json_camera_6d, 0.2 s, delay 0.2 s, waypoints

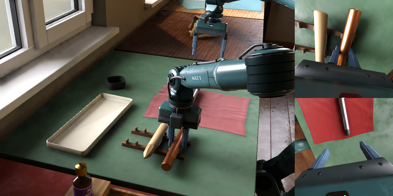R 230 -168 1309, -9 96 28, -95 -17 28, 94. L 87 132 994, -2 89 46, 94 18 -29, 26. Base. Camera 1380, 2 -89 -46
{"right": {"position": [0.230, -0.168, 1.309], "rotation": [-0.313, 0.238, -0.919, -0.945, -0.174, 0.276], "gripper": 0.094}, "left": {"position": [0.087, 0.132, 0.994], "rotation": [0.337, -0.423, 0.841, 0.941, 0.175, -0.289], "gripper": 0.026}, "base": [0.000, 0.000, 0.000]}

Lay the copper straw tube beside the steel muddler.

{"right": {"position": [0.231, -0.169, 1.309], "rotation": [-0.313, 0.238, -0.919, -0.945, -0.173, 0.277], "gripper": 0.094}, "left": {"position": [0.087, 0.114, 0.985], "rotation": [0.333, -0.426, 0.841, 0.943, 0.170, -0.287], "gripper": 0.016}, "base": [-0.001, 0.000, 0.000]}
